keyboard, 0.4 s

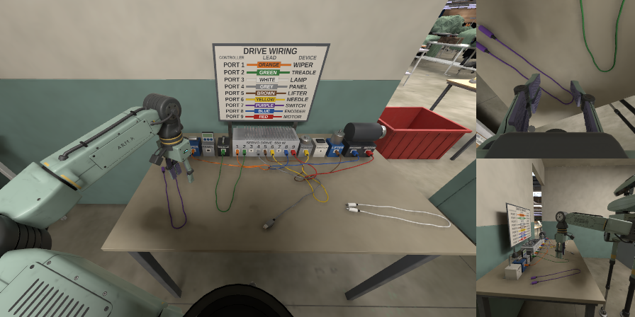R -194 424 416, 0 100 1, 90 0 -44, 54. Base. Head 0 40. Camera 542, 0 64 77, 100 0 0

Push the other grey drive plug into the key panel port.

> d49 f3 s19 e36
